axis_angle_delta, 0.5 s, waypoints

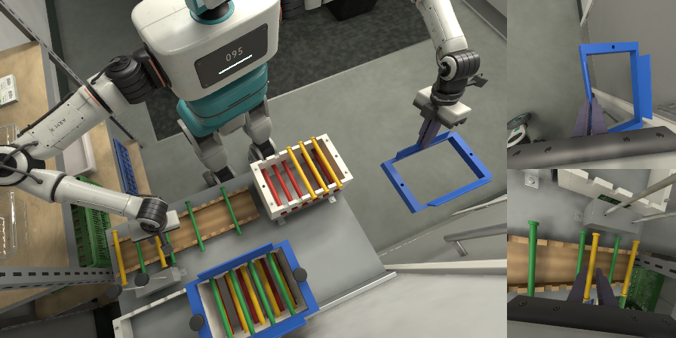R 307 -457 59, -7 -33 -94, -18 -92 34, 21. L 567 398 178, 33 -7 -94, 92 -19 34, 5. Base. Camera 589 -220 912, -33 18 -93, 56 82 -4

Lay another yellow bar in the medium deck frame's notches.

right position: -0.3 -1.2 -3.2; rotation: -0.44 -0.56 -0.70 0.7
left position: 0.0 0.0 0.1; rotation: -0.17 -0.98 0.00 0.6; gripper: 0.0
base: 0.0 0.0 0.0
